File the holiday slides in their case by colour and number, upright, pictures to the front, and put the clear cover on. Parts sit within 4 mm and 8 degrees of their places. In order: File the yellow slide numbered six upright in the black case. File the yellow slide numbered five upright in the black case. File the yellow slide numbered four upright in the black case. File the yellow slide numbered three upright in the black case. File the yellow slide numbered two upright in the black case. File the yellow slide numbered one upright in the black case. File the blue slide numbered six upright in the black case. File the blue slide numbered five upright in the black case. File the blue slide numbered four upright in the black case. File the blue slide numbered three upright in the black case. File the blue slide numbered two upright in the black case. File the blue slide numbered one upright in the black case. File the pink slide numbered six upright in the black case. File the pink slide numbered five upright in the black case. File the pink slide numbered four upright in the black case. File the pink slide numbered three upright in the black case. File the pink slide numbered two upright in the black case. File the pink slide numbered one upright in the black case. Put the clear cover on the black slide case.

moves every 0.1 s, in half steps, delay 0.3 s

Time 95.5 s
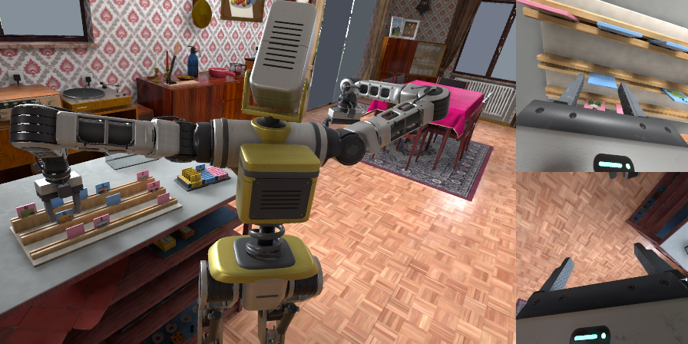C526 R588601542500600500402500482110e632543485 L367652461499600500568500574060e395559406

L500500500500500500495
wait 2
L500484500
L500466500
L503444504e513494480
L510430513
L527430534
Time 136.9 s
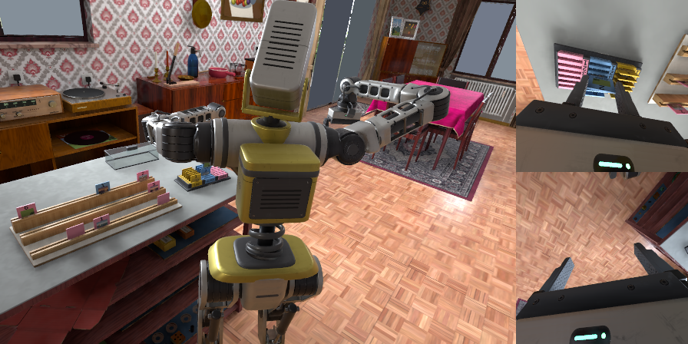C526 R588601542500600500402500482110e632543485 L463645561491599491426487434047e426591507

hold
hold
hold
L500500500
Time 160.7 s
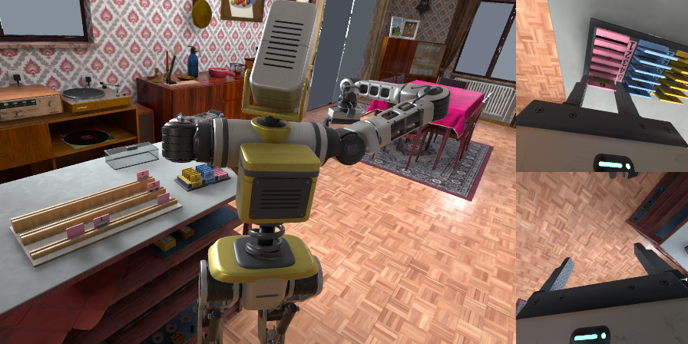C526 R587601542500600500402500482110e632543485 L465656583499600500425500434047e446592513

L500500500500500498510
L500500500500500498506
L500496500
L500484500
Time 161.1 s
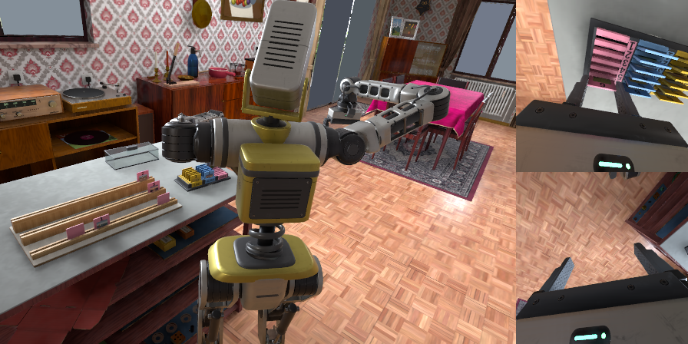C526 R587601542500600500402500482110e632543485 L465656583499600500425500434050e446592513

L498468498
L495448493
L487438480e447474494
L469444456500498500500
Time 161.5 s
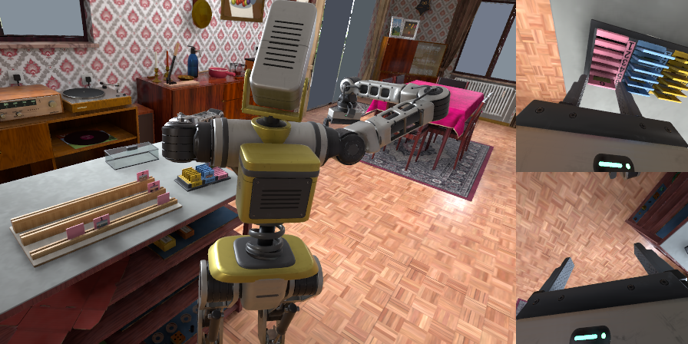C526 R588601542500600500402500482110e632543485 L465654582500600500425500434053e446591513

L452456432500496500509
L442470418
L439482412498496500500
L438494410498496500500
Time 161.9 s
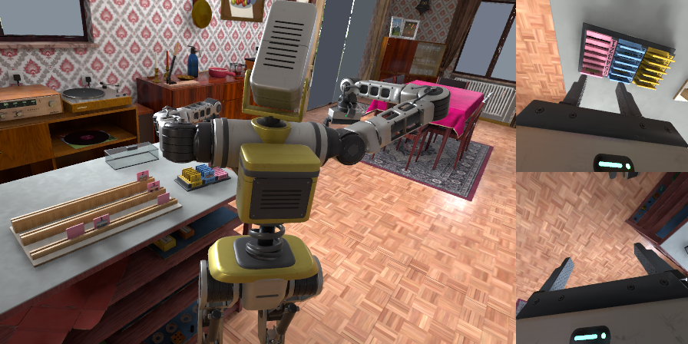C526 R588602542500600500402500482110e632543485 L461642576500600501426500433053e434587511

L436498410498496498500
L436502408498496498500
L436502408498494500500e429492415
L438502408
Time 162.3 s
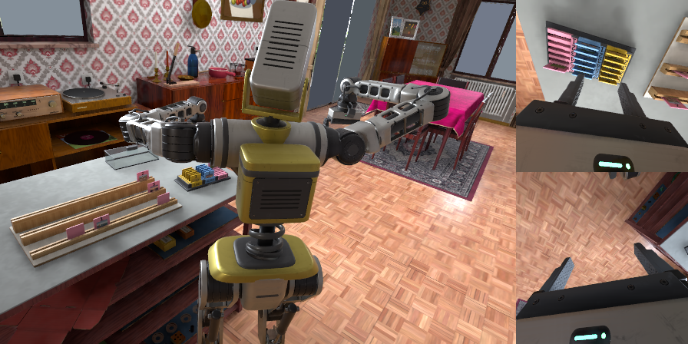C526 R588601542500600500402500482110e632543485 L448638557500600501427500431062e412588498

L436500410498496500500
L436504410500496498500
L439508412500496498500
L446516421
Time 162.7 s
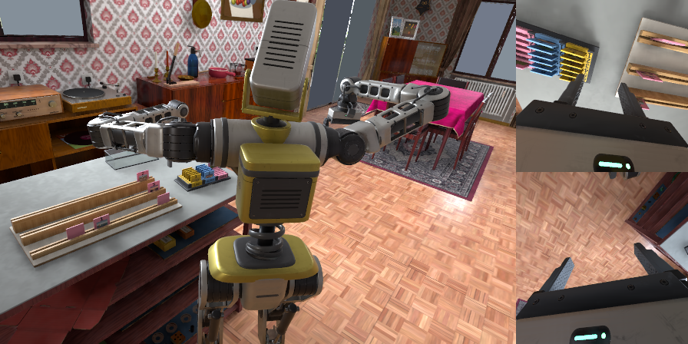C526 R588601542500600500402500482110e632543485 L436638540500600501430500429062e396588480

L456524436498498500500
L474526461
L490524485
L498516498
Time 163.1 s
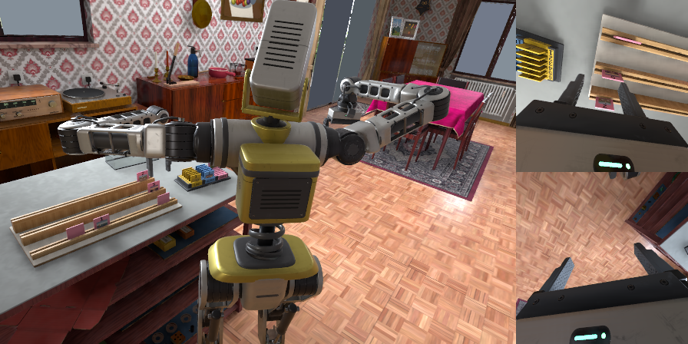C526 R588601542500600500402500482110e632543485 L422641520500600501431501427062e387584459

hold
hold
L500500500
hold
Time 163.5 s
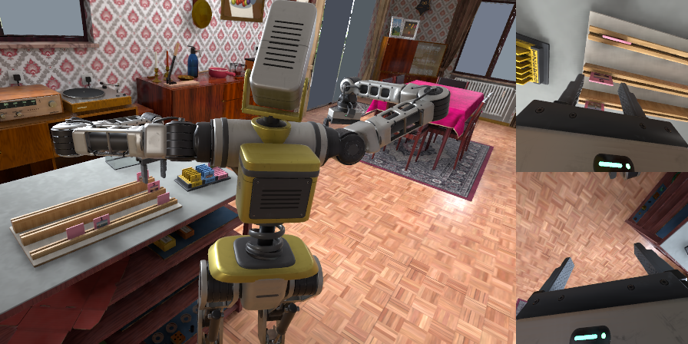C526 R588601542500600500402500482110e632543485 L419645517500600500432500427062e386584453

hold
L498508500
L496516503
L498524502
L500528500
L500526500
L498518500
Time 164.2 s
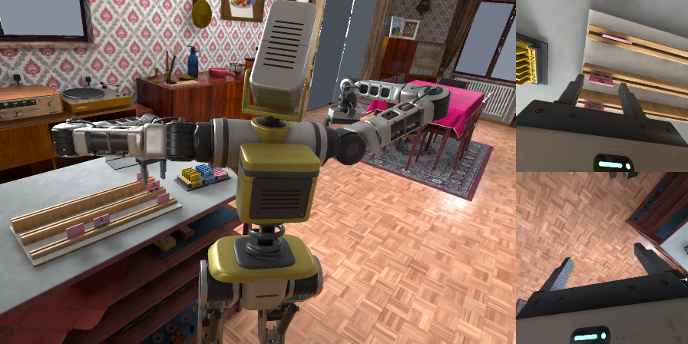C526 R588601542500600500402500482110e632543485 L419646517500600500432500427062e386584453

L500508500
hold
hold
L500500500498500500482
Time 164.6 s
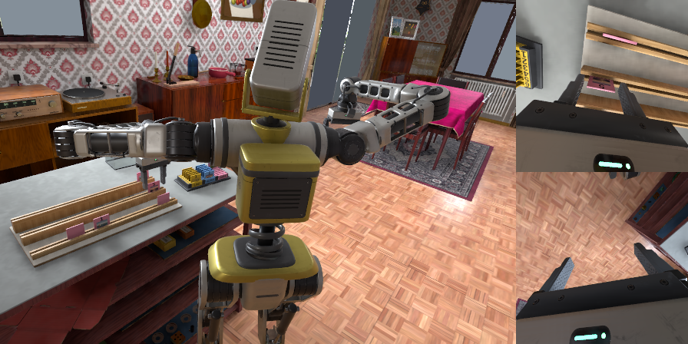C526 R588601542500600500402500482110e632543485 L419651517500600500432500427062e386586454

hold
hold
hold
hold
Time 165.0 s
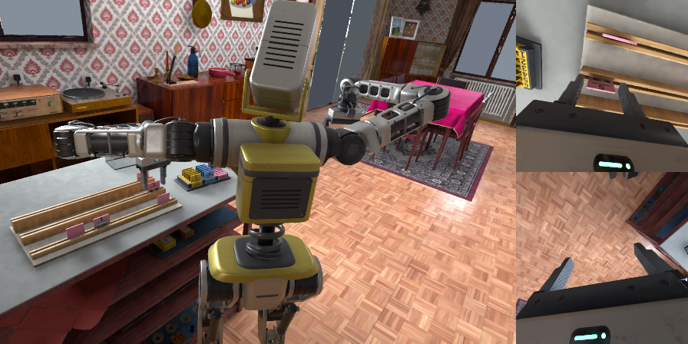C526 R588601542500600500402500482110e632543485 L419652517500600500432500427062e386586454

L500500500502500500495
hold
hold
hold
L500484500
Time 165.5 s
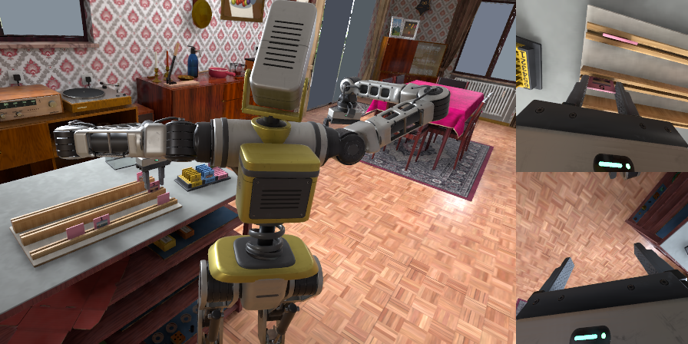C526 R588601542500600500402500482110e632543485 L419652517500600500432500427047e386586454

L500466500
L503444504
L508432511498500502500
L527432534
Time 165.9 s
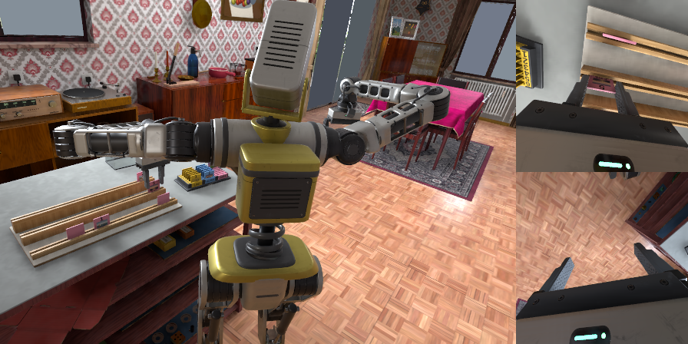C526 R588601542500600500402500482110e632543485 L419651517500600500432500427047e386585453

L547440558496502503500e518500580
L557460575496504503500e531502603
L564476582496504503500
L567490583496504503500
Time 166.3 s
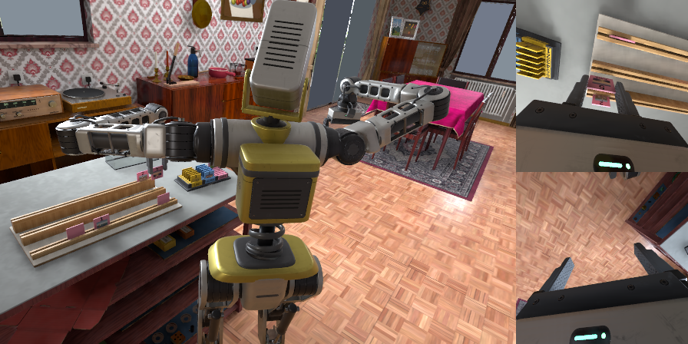C526 R587601542500600500402500482110e632543485 L423636522499600499432499427047e387584458

L567496585499504504500
L567500585499504504500
L567502585499504504500
L565502586499504504500
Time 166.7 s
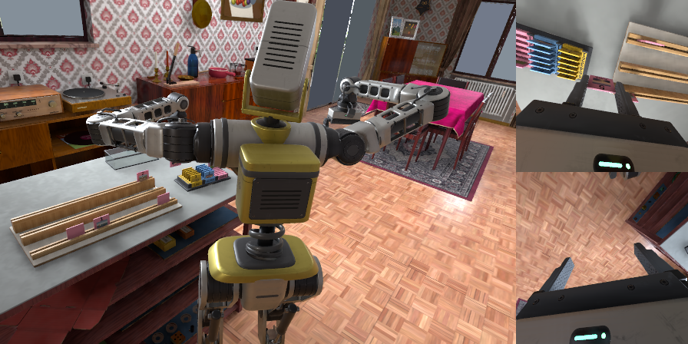C526 R588601542500600500402500482110e632543485 L435631537497600496430496429047e396585480

L565502586498504502500
L567506585498504502500
L565514584499504504500
L557524575499504504500
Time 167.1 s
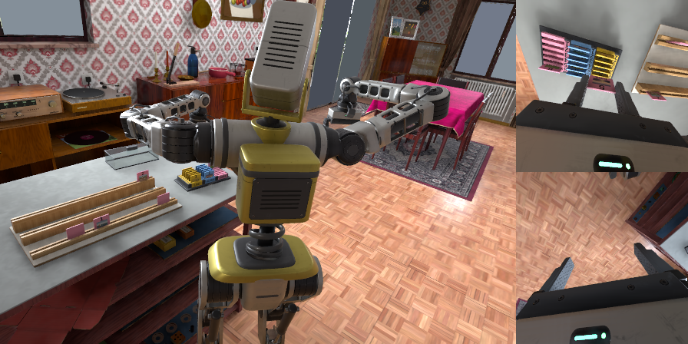C526 R588601542500600500402500482110e632543485 L451631558494600494428491431047e412585499

L550534566500504502500
L535546549500504502500
L521552531
L508550515
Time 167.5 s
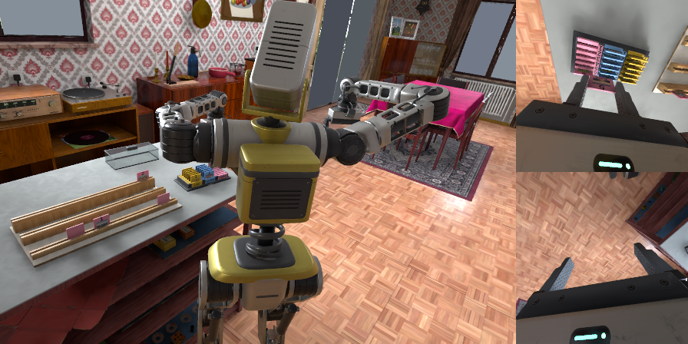C526 R588601542500600500402500482110e632543485 L463634572491599491427488433047e436583513

L501542506
L498532502
L498526500
L500518500
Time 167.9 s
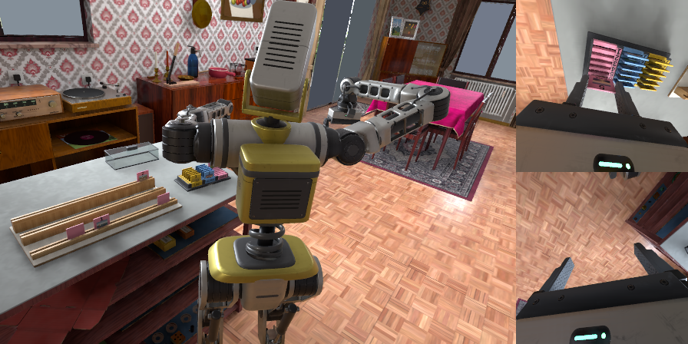C526 R588601542500600500402500482110e632543485 L469645580490599491426487435047e453585516

L500508500
hold
hold
hold
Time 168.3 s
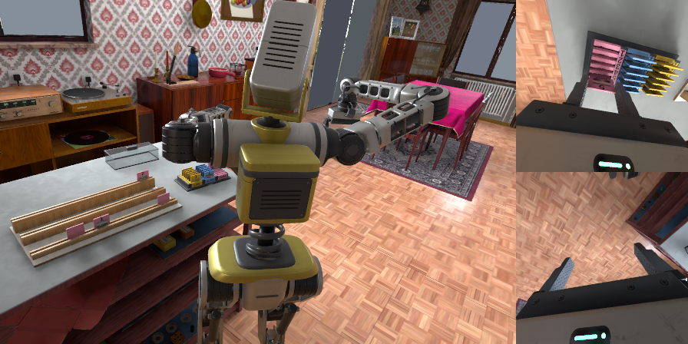C526 R588601542500600500402500482110e632543485 L469650580490599492426487435047e454588515

L500504500
L502508502
L505510503
L505510503
L500510500502500498500
L500512500
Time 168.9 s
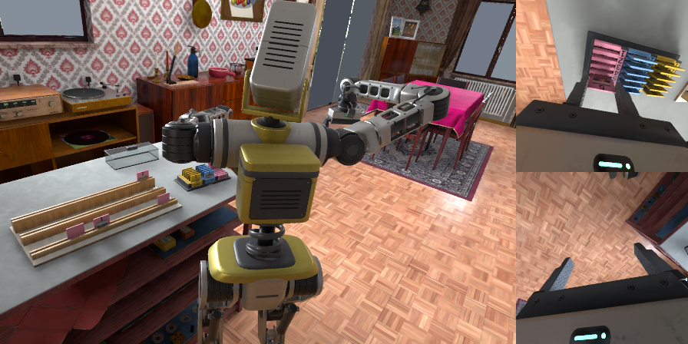C526 R588601542500600500402500482110e632543485 L469650580490599492426487434047e455588515

L500512500505500495500
L500510500507500493500
L500510500507500491500e458506492
L500510500507500491500
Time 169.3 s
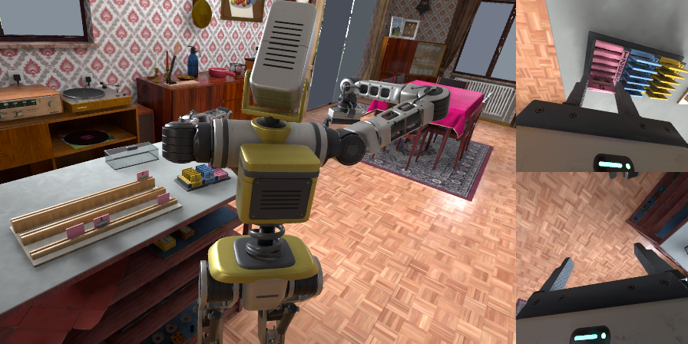C526 R588601542500600500402500482110e632543485 L469652580491599492425488434047e455589515

L500510500507500493500
L500510500507500493500
L500506500
L500502500502500498500
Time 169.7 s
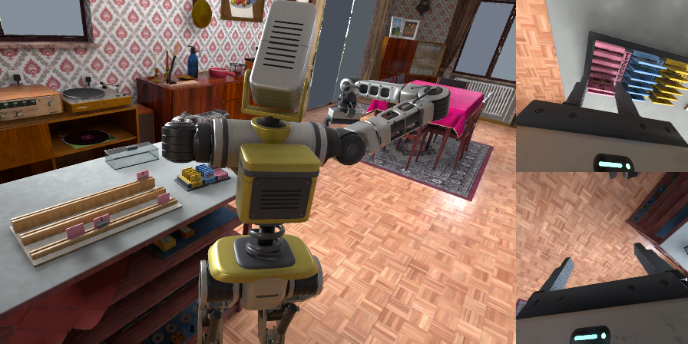C526 R587601542500600500402500482110e632543485 L469655580496600497425495434047e447591514

hold
hold
L500500500500500500510
L500500500500500500506
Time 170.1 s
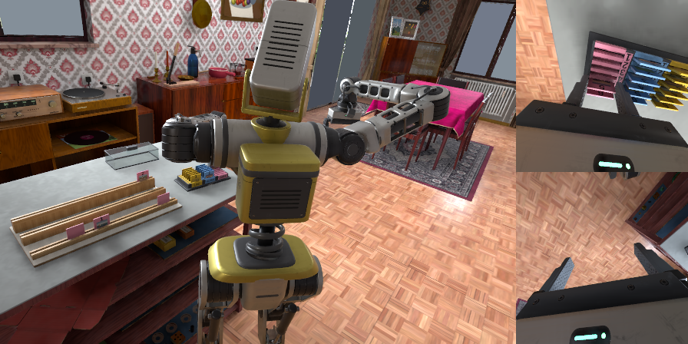C526 R588601542500600500402500482110e632543485 L468656580500600500425500434047e443592513

L500498500
L500484500
L498468498
L490452487
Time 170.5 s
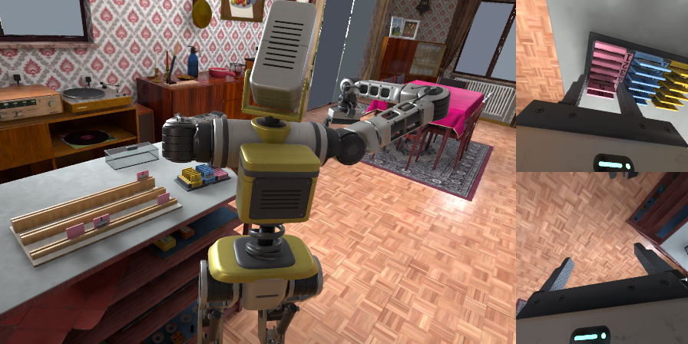C526 R588601542500600500402500482110e632543485 L469656580500600500425500434053e443593513

L478444473
L458452447
L441466426
L431484411500498498500e390502439
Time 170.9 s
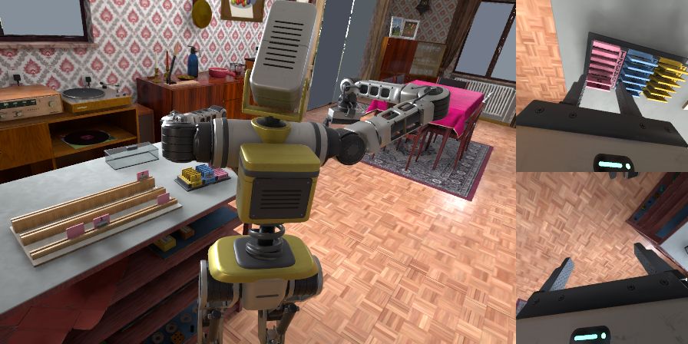C526 R588601542500600500402500482110e632543485 L467648578500600500425500434053e439590512

L430492409e399502430
L430500409498498500500e410502424
L430500409498498500509e420498421
L430502409498498500500
